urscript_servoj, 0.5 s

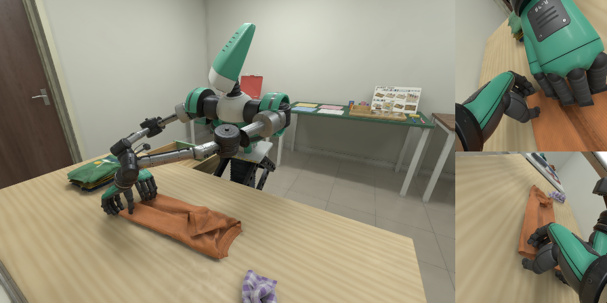R joints 61 54 -53 97 103 -67 -56, 506 -148 798, 1 12 -99, 8 99 12, 36, tips 15 21 124, 21 72 126, 4 72 125, -12 73 121, -28 75 109. L joints 91 -13 -79 26 97 -63 -50, 618 -142 796, -1 8 -100, -16 98 8, 36, tips 15 -21 124, 21 -72 125, 4 -72 125, -13 -72 122, -28 -75 110. Torso joints 173. Base. Camera 948 515 1286, -78 -50 -38, -53 84 -1
servoj([1.0595, 0.9363, -0.9293, 1.6980, 1.7891, -1.1637, -0.9861]) # right
rq_move(160) # right
set_thumb([0.015, 0.021, 0.124]) # right
set_index([0.021, 0.072, 0.126]) # right
set_middle([0.004, 0.072, 0.125]) # right
set_ring([-0.012, 0.073, 0.121]) # right
set_little([-0.028, 0.075, 0.109]) # right
servoj([1.5845, -0.2251, -1.3757, 0.4506, 1.6923, -1.0967, -0.8640]) # left
rq_move(160) # left
set_thumb([0.015, -0.021, 0.124]) # left
set_index([0.021, -0.072, 0.125]) # left
set_middle([0.004, -0.072, 0.125]) # left
set_ring([-0.013, -0.072, 0.122]) # left
set_little([-0.028, -0.075, 0.110]) # left
set_torso([0.173])
set_base([0.000, 0.000, 0.0000])

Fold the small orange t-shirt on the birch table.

servoj([1.0594, 0.9278, -0.9325, 1.7008, 1.7820, -1.1581, -0.9774]) # right
rq_move(228) # right
set_thumb([0.017, 0.040, 0.120]) # right
set_index([0.021, 0.059, 0.123]) # right
set_middle([0.004, 0.066, 0.124]) # right
set_ring([-0.012, 0.064, 0.121]) # right
set_little([-0.027, 0.067, 0.109]) # right
servoj([1.5786, -0.1874, -1.3809, 0.5115, 1.6836, -1.0940, -0.8385]) # left
rq_move(238) # left
set_thumb([0.017, -0.043, 0.119]) # left
set_index([0.021, -0.060, 0.122]) # left
set_middle([0.004, -0.064, 0.123]) # left
set_ring([-0.013, -0.066, 0.122]) # left
set_little([-0.027, -0.068, 0.110]) # left
set_base([0.000, 0.000, 0.0001])
